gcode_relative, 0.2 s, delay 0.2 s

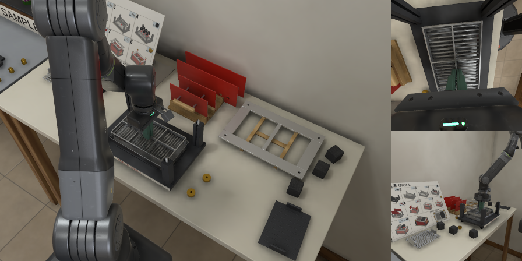R 428 153 81, -1 0 -100, -100 0 1, 3. Base. Camera -95 -343 984, 53 33 -78, 55 -84 2

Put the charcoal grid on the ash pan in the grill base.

G91 G1 X0.4 Y-0.3 Z-0.9 A0.0 B0.0 C0.0 S0.0
